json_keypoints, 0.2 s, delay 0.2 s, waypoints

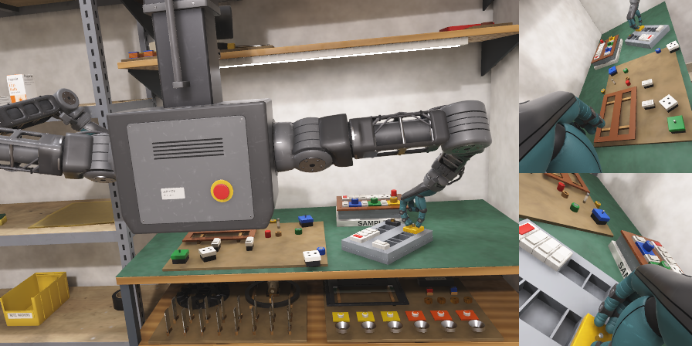R 412 -553 65, 0 1 -100, 70 72 0, 17, tips 16 31 124, 24 62 125, 6 63 125, -10 41 66. L 321 382 329, 1 1 -100, -51 86 0, 96, tips 15 12 123, 21 -106 124, 4 -106 125, -13 -107 122. Base. Camera -924 -256 538, 97 13 -21, 12 -99 -8
{"right": {"points": [412.5, -553.5, 184.7, 399.6, -565.7, 64.6, 425.0, -539.5, 64.8], "thumb": [15.8, 30.6, 124.1], "index": [23.7, 61.6, 125.0], "middle": [6.2, 62.6, 124.7], "ring": [-10.0, 40.5, 65.7]}, "left": {"points": [319.9, 381.1, 449.2, 291.8, 432.3, 329.4, 350.6, 332.3, 329.1], "thumb": [15.0, 12.0, 123.1], "index": [21.1, -105.7, 124.2], "middle": [4.0, -106.2, 125.3], "ring": [-12.5, -106.9, 121.5]}, "base": [0.0, 0.0, 0.000]}

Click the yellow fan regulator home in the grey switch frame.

{"right": {"points": [406.7, -549.4, 160.7, 398.9, -556.5, 40.8, 412.8, -542.1, 40.7], "thumb": [16.5, 44.7, 120.4], "index": [22.5, 54.9, 123.2], "middle": [6.1, 55.9, 122.8], "ring": [-10.0, 40.5, 62.6]}, "left": {"points": [320.3, 381.3, 449.8, 291.8, 432.5, 330.1, 350.6, 332.5, 329.6]}, "base": [0.0, -0.4, 0.000]}
